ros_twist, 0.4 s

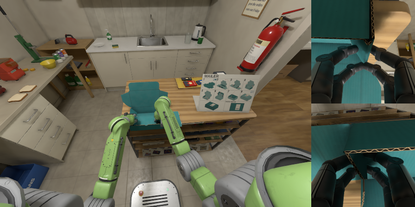R 532 -87 879, 23 -1 -97, 6 100 1, 0, tips 18 -7 145, 18 6 144, -18 7 146, -18 -7 147. L 542 128 934, 70 -4 -71, 4 100 -2, 17, tips 19 16 145, 18 -16 145, -18 -4 143, -18 7 143. Base. Head -6 48. Camera 101 -8 1551, 67 -7 -74, -10 -99 0

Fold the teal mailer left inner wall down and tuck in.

right_twist: {linear: {x: 0.000, y: 0.000, z: 0.000}, angular: {x: 0.00, y: 0.00, z: 0.00}}
right_gripper: {position: 0.000}
right_thumb: {thumb_x: 0.000, thumb_y: 0.000, thumb_z: 0.000}
right_index: {index_x: 0.000, index_y: 0.000, index_z: 0.000}
right_middle: {middle_x: 0.000, middle_y: 0.000, middle_z: 0.000}
right_ring: {ring_x: 0.000, ring_y: 0.000, ring_z: 0.000}
left_twist: {linear: {x: 0.007, y: -0.002, z: -0.025}, angular: {x: 0.19, y: 0.53, z: 0.01}}
left_gripper: {position: 0.002}
left_thumb: {thumb_x: 0.001, thumb_y: 0.007, thumb_z: 0.003}
left_index: {index_x: 0.000, index_y: -0.016, index_z: 0.007}
left_middle: {middle_x: 0.000, middle_y: -0.014, middle_z: 0.008}
left_ring: {ring_x: 0.000, ring_y: 0.016, ring_z: 0.008}
cmd_vel: {linear: {x: 0.000, y: 0.000}, angular: {z: 0.000}}
head: {pan: 0.00, tilt: 0.00}
